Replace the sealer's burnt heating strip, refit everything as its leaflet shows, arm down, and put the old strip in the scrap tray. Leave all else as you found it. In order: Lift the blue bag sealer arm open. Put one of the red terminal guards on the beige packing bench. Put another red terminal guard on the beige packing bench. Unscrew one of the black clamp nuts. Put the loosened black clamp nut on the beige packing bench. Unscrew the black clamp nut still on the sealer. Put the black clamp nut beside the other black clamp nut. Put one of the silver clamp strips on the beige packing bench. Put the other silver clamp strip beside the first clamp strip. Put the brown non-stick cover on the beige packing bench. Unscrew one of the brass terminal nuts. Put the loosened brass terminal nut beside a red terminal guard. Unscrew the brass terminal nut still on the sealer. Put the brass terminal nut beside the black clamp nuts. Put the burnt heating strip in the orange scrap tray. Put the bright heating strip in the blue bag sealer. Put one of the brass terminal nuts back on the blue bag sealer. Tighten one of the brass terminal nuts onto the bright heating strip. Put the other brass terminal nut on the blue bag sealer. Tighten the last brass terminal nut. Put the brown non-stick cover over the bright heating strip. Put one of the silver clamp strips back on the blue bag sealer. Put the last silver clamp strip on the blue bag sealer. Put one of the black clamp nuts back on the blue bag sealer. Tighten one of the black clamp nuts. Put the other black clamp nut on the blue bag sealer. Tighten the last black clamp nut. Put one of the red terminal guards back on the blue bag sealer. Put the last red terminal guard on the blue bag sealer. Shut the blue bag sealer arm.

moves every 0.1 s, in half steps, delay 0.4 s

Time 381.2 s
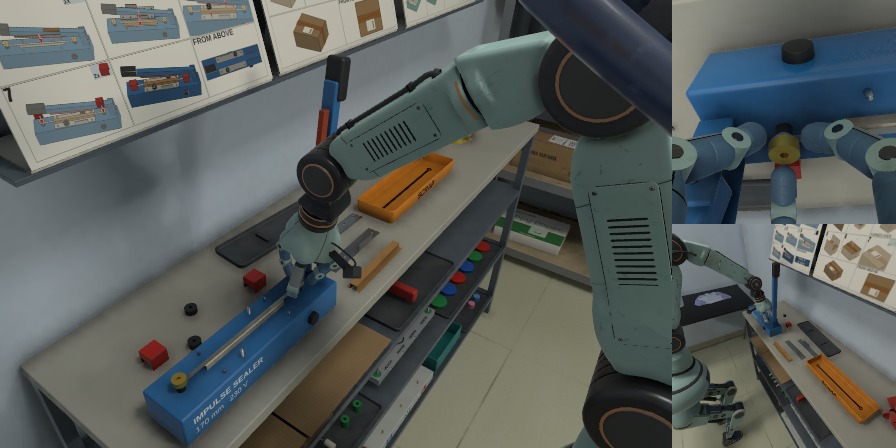C535 R487641413478595520406484469027t500478647i518511647m481510646e561535360

Rt500501500i499499500m501500500
Rt500504498i494497497m507496497
Rt500508495i489494493m512493493
R500500498500514500500t500510495i486492492m515491492
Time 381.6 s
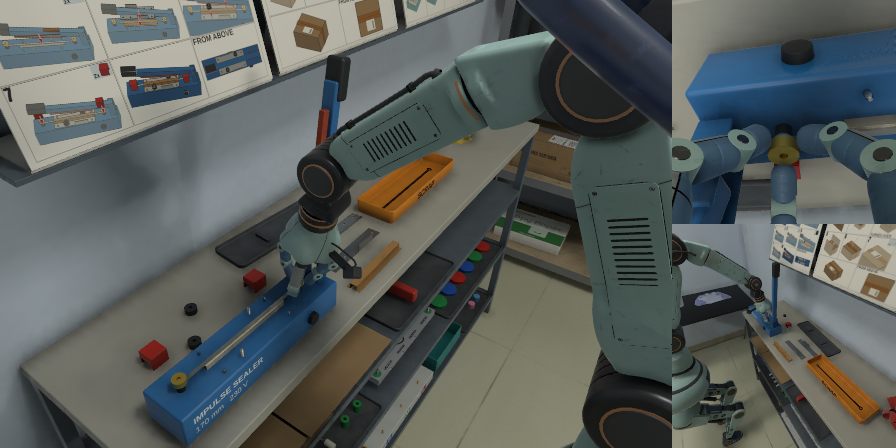C535 R487641413478595520406484469020t500482647i515509647m484509647e561535360

R498500498500552500500m514492492
R496500496500582500500t500509496
R496500496500594500500t500511495i486492492m515490491
R496500498500596500500t500512494i484491491m516489490
R494500499500596500500t500513493i483490489m517488489
R494500499500594500500
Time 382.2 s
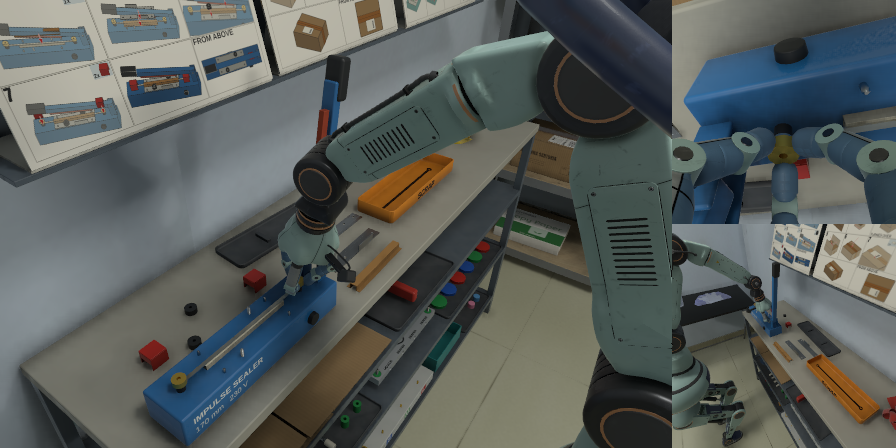C535 R487641413481595524402484486015t500485645i513507645m486509646e560535360

R496502500498596500500t500514493i482489489m512490493
R496502502498596500500
R496502502498596500500
R496502504498596500500
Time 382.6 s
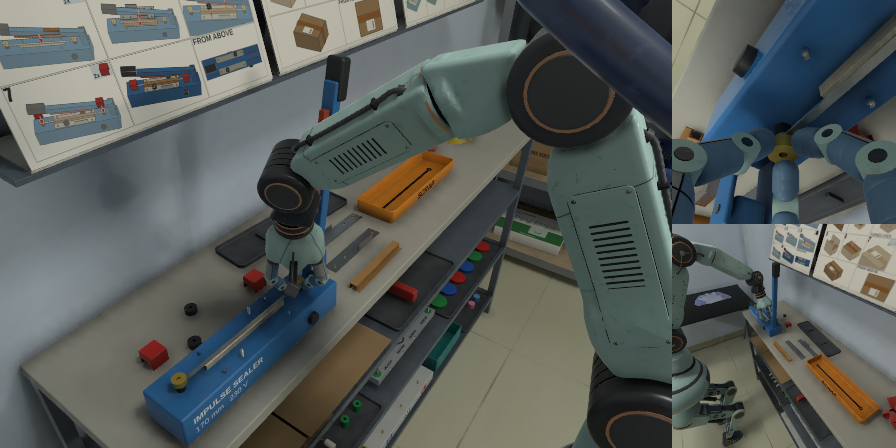C535 R486641413500595530417484553012t500485645i512507646m489507644e553538361

R498504504498594500500
R500504504500594500500
R500504504500594502500i483488488
R500502504498594502500
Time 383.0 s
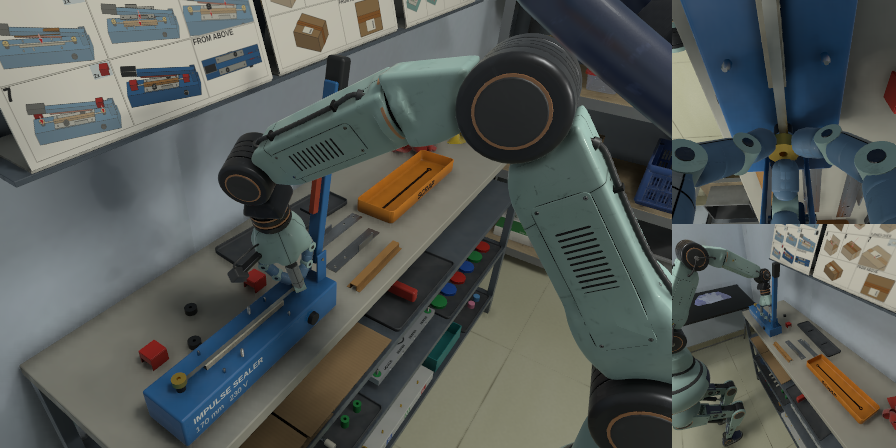C535 R486641413520596522472484595012t500486645i512507646m489507644e544544365

R502504504498594502500
R502504502500580502500i482487487m511489493
R500502500500544502500
hold
